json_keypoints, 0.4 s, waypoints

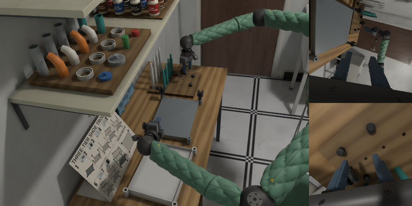R 855 -398 118, 0 0 -100, 38 92 0, 48. L 846 269 252, 5 -96 -28, 1 -28 96, 35. Base. Camera 446 1259 1298, 29 -70 -65, -95 -30 -10
{"right": {"points": [855.3, -397.9, 237.6, 842.4, -428.9, 117.5, 868.3, -366.1, 117.7]}, "left": {"points": [840.2, 384.4, 285.7, 846.0, 261.6, 278.2, 845.3, 277.2, 225.4]}, "base": [0.0, 0.0, 0.000]}

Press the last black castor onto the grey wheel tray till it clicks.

{"right": {"points": [898.8, -470.0, 228.9, 899.4, -503.4, 108.8, 899.1, -435.3, 109.1]}, "left": {"points": [840.2, 384.3, 285.6, 846.0, 261.5, 278.2, 845.3, 277.0, 225.4]}}
